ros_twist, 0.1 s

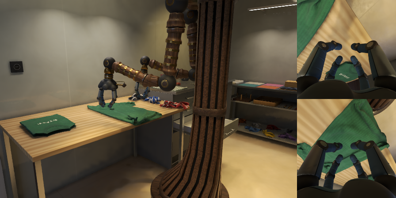R 443 -138 963, 10 4 -99, 37 93 7, 43, tips 0 -31 179, 31 0 179, 0 31 179, -32 0 179. L 555 232 961, 9 4 -99, -92 38 -7, 47, tips 0 34 179, 33 0 179, 0 -33 179, -33 0 179. Base. Camera -187 1462 1319, 33 -92 -22, -94 -34 0

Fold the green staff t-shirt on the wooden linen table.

right_twist: {linear: {x: 0.097, y: -0.127, z: -0.022}, angular: {x: 0.03, y: 0.07, z: -0.56}}
right_gripper: {position: 0.043}
right_thumb: {thumb_x: 0.000, thumb_y: 0.000, thumb_z: 0.000}
right_index: {index_x: 0.000, index_y: 0.000, index_z: 0.000}
right_middle: {middle_x: 0.000, middle_y: 0.000, middle_z: 0.000}
right_ring: {ring_x: 0.000, ring_y: 0.000, ring_z: 0.000}
left_twist: {linear: {x: -0.075, y: -0.104, z: -0.022}, angular: {x: 0.03, y: 0.09, z: -0.56}}
left_gripper: {position: 0.047}
left_thumb: {thumb_x: 0.000, thumb_y: 0.000, thumb_z: 0.000}
left_index: {index_x: 0.000, index_y: 0.000, index_z: 0.000}
left_middle: {middle_x: 0.000, middle_y: 0.000, middle_z: 0.000}
left_ring: {ring_x: 0.000, ring_y: 0.000, ring_z: 0.000}
cmd_vel: {linear: {x: 0.000, y: 0.000}, angular: {z: 0.00}}
